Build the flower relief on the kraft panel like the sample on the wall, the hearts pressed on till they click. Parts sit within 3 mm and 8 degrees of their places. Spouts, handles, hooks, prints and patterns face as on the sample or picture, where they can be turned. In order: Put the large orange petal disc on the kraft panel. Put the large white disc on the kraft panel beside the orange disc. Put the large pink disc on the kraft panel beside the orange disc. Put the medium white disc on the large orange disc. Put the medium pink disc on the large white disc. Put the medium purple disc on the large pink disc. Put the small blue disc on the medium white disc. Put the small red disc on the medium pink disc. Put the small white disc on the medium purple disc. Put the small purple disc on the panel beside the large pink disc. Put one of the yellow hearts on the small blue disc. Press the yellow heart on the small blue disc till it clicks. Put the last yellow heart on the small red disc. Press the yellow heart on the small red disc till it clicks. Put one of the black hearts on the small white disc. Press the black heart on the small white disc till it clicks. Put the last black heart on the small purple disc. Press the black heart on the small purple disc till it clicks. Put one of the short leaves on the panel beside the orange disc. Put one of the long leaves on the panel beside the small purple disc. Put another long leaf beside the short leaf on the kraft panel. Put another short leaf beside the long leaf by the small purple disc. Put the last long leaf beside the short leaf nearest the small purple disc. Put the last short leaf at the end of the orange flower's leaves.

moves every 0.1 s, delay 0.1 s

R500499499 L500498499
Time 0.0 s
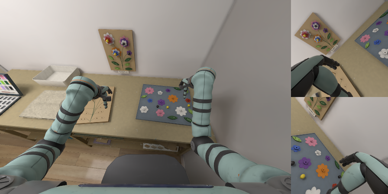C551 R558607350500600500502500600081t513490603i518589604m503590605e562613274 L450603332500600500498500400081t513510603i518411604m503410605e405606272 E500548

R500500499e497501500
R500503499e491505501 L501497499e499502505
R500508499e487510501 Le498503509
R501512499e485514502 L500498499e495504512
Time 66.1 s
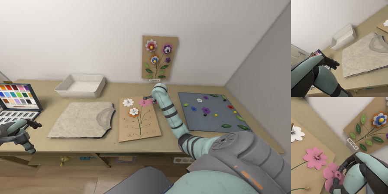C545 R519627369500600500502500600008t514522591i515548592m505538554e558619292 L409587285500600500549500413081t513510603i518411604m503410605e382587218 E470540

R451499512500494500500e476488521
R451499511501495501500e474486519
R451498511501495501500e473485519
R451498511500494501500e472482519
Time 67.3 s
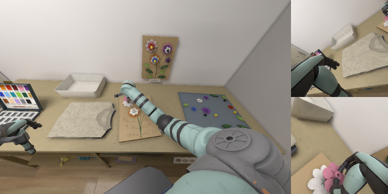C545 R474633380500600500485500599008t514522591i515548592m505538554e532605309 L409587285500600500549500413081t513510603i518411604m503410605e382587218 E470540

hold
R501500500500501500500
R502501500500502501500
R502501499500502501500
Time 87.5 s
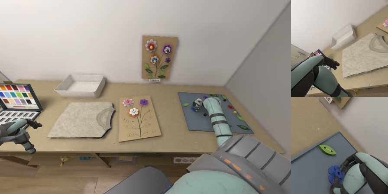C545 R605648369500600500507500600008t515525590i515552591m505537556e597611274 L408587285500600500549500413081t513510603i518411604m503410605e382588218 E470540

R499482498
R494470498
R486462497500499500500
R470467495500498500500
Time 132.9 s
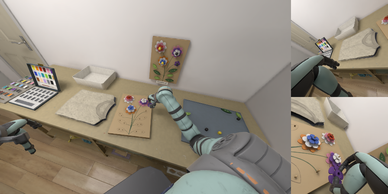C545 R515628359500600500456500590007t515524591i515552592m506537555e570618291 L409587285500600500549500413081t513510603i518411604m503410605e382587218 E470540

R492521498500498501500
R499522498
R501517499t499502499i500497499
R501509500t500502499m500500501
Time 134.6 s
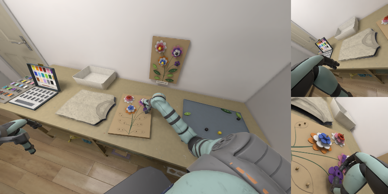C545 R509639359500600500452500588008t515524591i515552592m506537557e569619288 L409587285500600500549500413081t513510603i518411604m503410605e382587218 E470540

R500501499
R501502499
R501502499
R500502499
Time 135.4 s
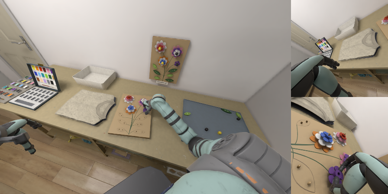C545 R509641359500600500451500587008t515524591i515552592m506537557e570619288 L409587285500600500549500413081t513510603i518411604m503410605e382587218 E470540

R501507499
R500507499
R500505499
R501503499
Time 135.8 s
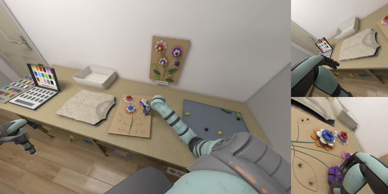C545 R509644359500600500451500587008t515524591i515552592m506537557e570619287 L409587285500600500549500413081t513510603i518411604m503410605e382587218 E470540

Rt500501499i501498499
Rt500501500i500499500
Rt500499500i500501500
Rt500498500
R500499500t500498500i500502500
Rt500497500i500503500
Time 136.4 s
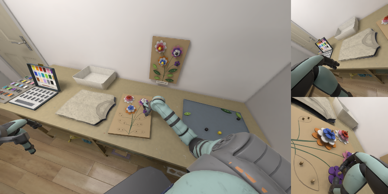C545 R509645359500600500451500587009t515523591i515553592m506537557e570620287 L409587285500600500549500413081t513510603i518411604m503410605e382587218 E470540

Rt499496500i499505500
Rt500498500
Ri499504500
Rt500501500
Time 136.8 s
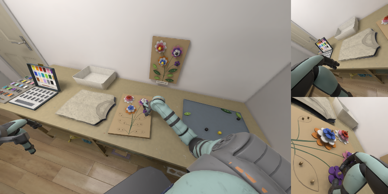C545 R509645359500600500451500587015t514519591i514557592m506537557e570620287 L409587285500600500549500413081t513510603i518411604m503410605e382587218 E470540

R500497499
R501488499
R501476499m500500502
R502463499i500499500m500500504e493497511
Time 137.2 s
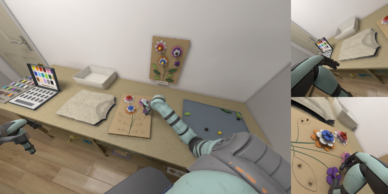C545 R509642359500600500451500587015t514520591i514559592m506537557e570619287 L409587285500600500549500413081t513510603i518411604m503410605e382587218 E470540

R508456500500502500500t500498500i500501500
R526468500499509500500t499498500m500500503
R544484501500515500500
R553494501500518499500
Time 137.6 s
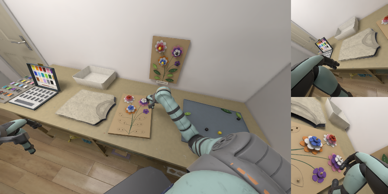C545 R517627359499600500459500591017t514519591i514560592m506537561e570618290 L409587285500600500549500413081t513510603i518411604m503410605e382587218 E470540

R555498500500518499500
R555499500500518500500m500500501
R556499499500518500500
R556499499500517499500
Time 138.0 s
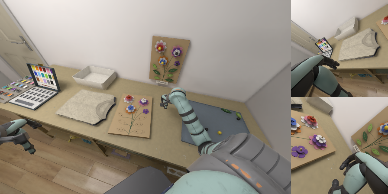C545 R541627359499600500485500599017t514518591i514560592m506537562e579618283 L409587285500600500549500413081t513510603i518411604m503410605e382587218 E470540

R555499498500516499500
R555499496500515499500
R555499493500515499500
R554499490500515499500
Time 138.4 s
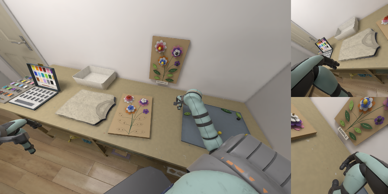C545 R566627358499600500510500600017t514518591i514560592m506537562e588616274 L409587285500600500549500413081t513510603i518411604m503410605e382587218 E470540

R553499487500515499500
R552499484500515500500
R551499481500515500500
R550500477500515499500
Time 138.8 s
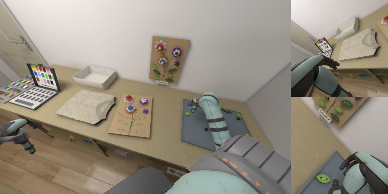C545 R589627351499600500532500595017t514518591i514560592m506537562e594615265 L408587285500600500549500413081t513510603i518411604m503410605e382587218 E470540

R548501474500515499500e504498475
R546503471500516499500
R544505468500516499500
R540508464500516500500
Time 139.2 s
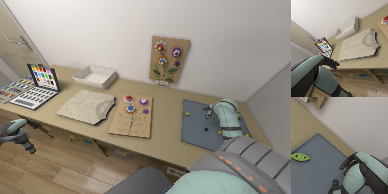C545 R610628340500600500554500584017t514518591i514560592m506537562e597614253 L408587285500600500549500413081t513510603i518411604m503410605e382588218 E470540

R537509461500517500500
R534510461499516499500
R530512465499514499500
R519514478500509499500
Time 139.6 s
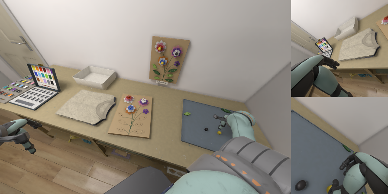C545 R626633323500600500572500569017t514518591i514560592m506537562e595613240 L408587285500600500549500413081t513510603i518411604m503410605e382588219 E470540

R507515491500504499500
R502510497
hold
hold
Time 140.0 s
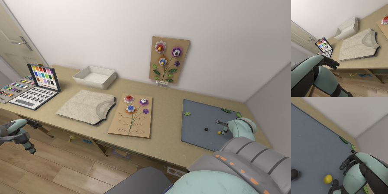C545 R630639319500600500577500564017t514518591i514560592m506537562e592613235 L408587285500600500549500413081t513510603i518411604m503410605e382588218 E470540

hold
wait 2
R499499500
hold
hold
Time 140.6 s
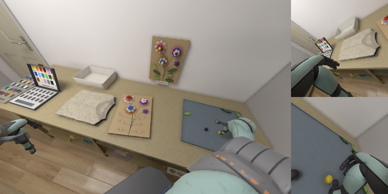C545 R629639319500600500576500564017t514518591i514560592m506537562e592613235 L408587285500600500549500413081t513510603i518411604m503410605e382588219 E470540

hold
R500505498
R500512498
R500516499
R500517499
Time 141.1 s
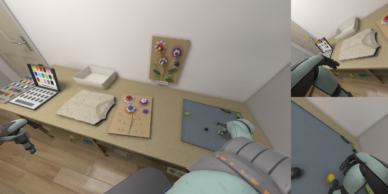C545 R629642319500600500576500564017t514518591i514560592m506537562e591614234 L408587285500600500549500413081t513510603i518411604m503410605e382588219 E470540

R500514499500500501500
R500508499
R500503499
hold
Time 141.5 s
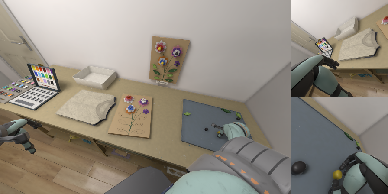C545 R629648319500600500576501564017t514518591i514560592m506537562e589615234 L408587285500600500549500413081t513510603i518411604m503410605e382588218 E470540

hold
Rt500503500i500497500
Rt501505500i501495500
Ri501495500
Ri501495500
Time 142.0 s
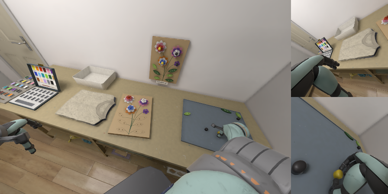C545 R629649319500600500576501564013t514522591i514557592m506537562e589615234 L408587285500600500549500413081t513510603i518411604m503410605e382588218 E470540

Rt500502500i500495500
Ri500495500
Rt500499500i500499500
Rt500501499i500498499m500500499
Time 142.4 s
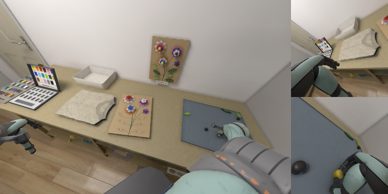C545 R629649319500600500576501564009t514523591i515552592m506537562e589615234 L408587285500600500549500413081t513510603i518411604m503410605e382588219 E470540

Rt501504498i501497498m500500497
hold
R500499499t501505498i501495498m500500497
Rt500504499m500500497
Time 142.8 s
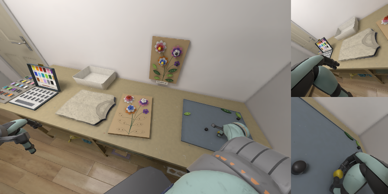C545 R629649319500600500576501564007t515524590i515552591m506537560e589615234 L408587285500600500549500413081t513510603i518411604m503410605e382588218 E470540

hold
Rm500500497
hold
hold
R500497500m500500498
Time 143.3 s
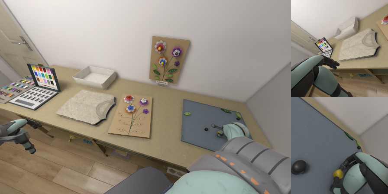C545 R629649319500600500576501564007t515525590i515552592m506537556e589615234 L408587285500600500549500413081t513510603i518411604m503410605e382588219 E470540

R500496500
R500491499
R500483499m500501498
R497471502500499500500
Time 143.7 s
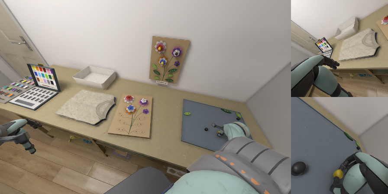C545 R629647319500600500576500565007t515525590i515552592m506537554e590615234 L408587285500600500549500413081t513510603i518411604m503410605e382588218 E470540

R492463508500498500500
R481468520500494500500
R470478530500491500500
R465485535500490500500
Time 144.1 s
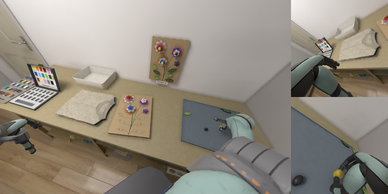C545 R625634324500600500573500568008t515525590i515552592m506538552e593614239 L408587285500600500549500413081t513510603i518411604m503410605e382588219 E470540

R463489536500489500500
R461491534500489500500
R458492531501489501500
R456493526501489501500
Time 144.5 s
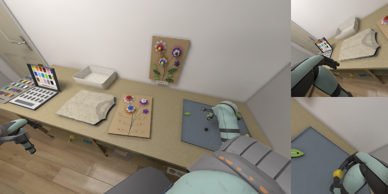C545 R609629340500600499561500579008t515525590i515552592m506538552e593616254 L408587285500600500549500413081t513510603i518411604m503410605e382588218 E470540

R454493523500490500500
R451495520500490500500
R450497517500490501500
R450498514501490501500
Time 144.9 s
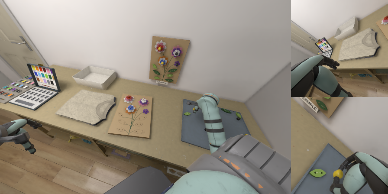C545 R588627351500600500548500588008t515525590i515552592m506538552e587619266 L408587285500600500549500413081t513510603i518411604m503410605e382587218 E470540

R449498511501490501500e483504518
R448498508500490501500e481504517
R448498505500490500500e479504516
R448498502500490500500e478504514
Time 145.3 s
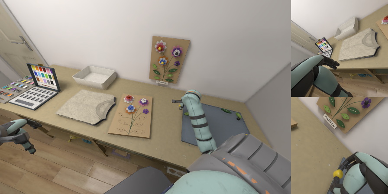C545 R565627357500600500534500594008t515525590i515552592m506538552e579621275 L408587285500600500549500413081t513510603i518411604m503410605e382587218 E470540

R448499500500490501500e478503512
R447499497500489501500
R448498493500489501500
R448498493500489501500
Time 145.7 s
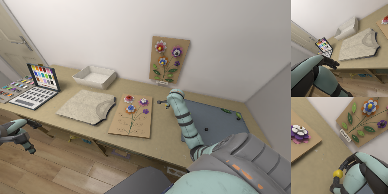C545 R542627357500600500519500598008t515525590i515552592m506538552e569622280 L409587285500600500549500413081t513510603i518411604m503410605e382587218 E470540

R448498494500488501500
R448499497500488500500e480497514
R448499500500488500500
R448498504500488501500
